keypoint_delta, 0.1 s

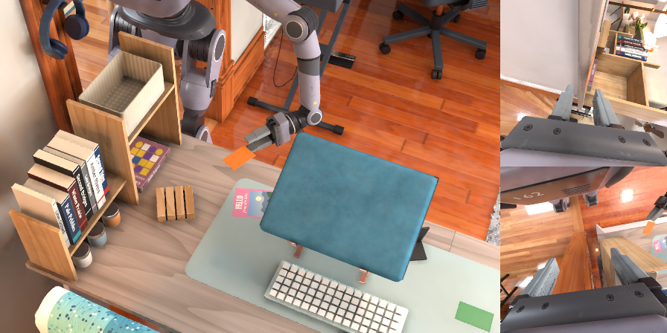R -358 1034 1565, 0 100 0, 91 0 -41, 94. L 26 1508 1347, -87 16 -46, -13 -99 -8, 36. Camera 1510, 1 77 64, 100 -2 0

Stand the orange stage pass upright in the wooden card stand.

R500500500 L485507487500492498498493497
